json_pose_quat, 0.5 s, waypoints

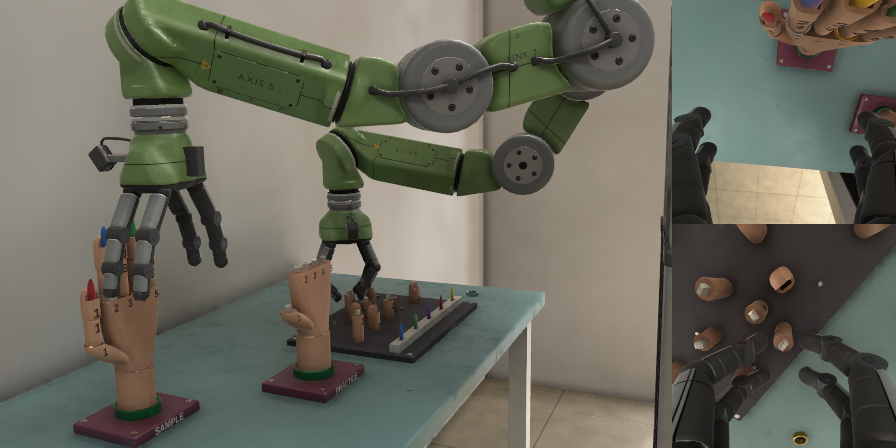R 448 -153 852, 0 0 -100, 84 54 0, 27, tips 19 -22 147, 18 22 147, -18 22 147, -18 -22 146. L 437 381 1011, 0 0 -100, 0 -100 0, 126, tips 18 74 147, 18 -74 147, -18 -74 147, -18 74 147. Base. Camera -38 1029 1185, 39 -91 -16, -92 -39 -3
{"right": {"position": [0.448, -0.153, 0.852], "rotation": [0.001, -0.477, -0.879, 0.002], "gripper": 0.027, "thumb": [0.019, -0.022, 0.147], "index": [0.018, 0.022, 0.147], "middle": [-0.018, 0.022, 0.147], "ring": [-0.018, -0.022, 0.146]}, "left": {"position": [0.437, 0.381, 1.011], "rotation": [0.000, 1.000, 0.000, 0.000], "gripper": 0.126, "thumb": [0.018, 0.074, 0.147], "index": [0.018, -0.074, 0.147], "middle": [-0.018, -0.074, 0.147], "ring": [-0.018, 0.074, 0.147]}, "base": [0.000, 0.000, 0.000]}

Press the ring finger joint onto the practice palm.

{"right": {"position": [0.448, -0.154, 0.847], "rotation": [-0.001, -0.477, -0.879, 0.000], "gripper": 0.017, "thumb": [0.019, -0.016, 0.146], "index": [0.018, 0.017, 0.147], "middle": [-0.018, 0.017, 0.147], "ring": [-0.018, -0.018, 0.146]}}
